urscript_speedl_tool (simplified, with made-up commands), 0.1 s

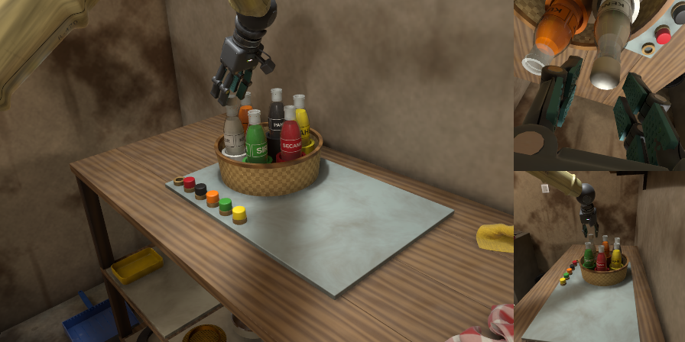R -90 333 1103, -35 87 36, -71 0 -70, 48. Camera 581, -3 45 89, 100 6 0

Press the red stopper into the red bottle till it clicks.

speedl(in_tool([0.000, 0.000, 0.000, 0.00, 0.00, 0.00]), a=5)
rq_move(146)
